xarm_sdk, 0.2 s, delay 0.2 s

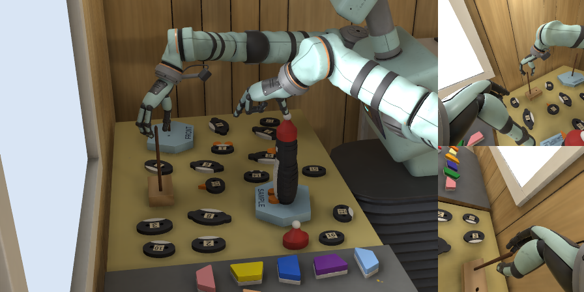R 683 115 192, 0 0 -100, 77 64 0, 30, tips 13 18 105, 18 61 105, 3 60 105. L 465 269 291, 0 -50 -87, -100 0 0, 61, tips 13 11 103, 13 -89 104, 5 -36 63. Base. Camera 625 1424 805, -6 -89 -45, -100 8 -2
right.set_servo_cartesian([682.8, 114.6, 191.5, -179.9, 0.3, 129.8])
right.set_gripper_position(316)
right.move_thumb(13.0, 18.1, 104.6)
right.move_index(17.6, 60.8, 105.4)
right.move_middle(3.4, 60.5, 105.2)
left.set_servo_cartesian([465.3, 269.4, 290.6, 179.9, -30.1, -90.1])
left.set_gripper_position(639)
left.move_thumb(12.8, 10.6, 103.2)
left.move_index(13.0, -88.9, 103.9)
left.move_middle(5.1, -36.5, 62.9)
base.move(0.0, 0.0, 0.0)

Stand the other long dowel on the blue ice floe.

right.set_servo_cartesian([683.3, 114.5, 188.9, -179.9, 0.2, 129.9])
right.move_thumb(13.1, 18.1, 104.6)
right.move_index(17.5, 61.3, 105.8)
right.move_middle(3.4, 60.3, 105.2)
left.set_servo_cartesian([465.1, 269.5, 290.6, 179.9, -30.1, -90.1])
left.set_gripper_position(644)
left.move_thumb(12.7, 10.3, 103.3)
left.move_index(13.6, -89.0, 104.2)
left.move_middle(5.0, -36.3, 63.0)
base.move(0.0, -0.1, 0.0)
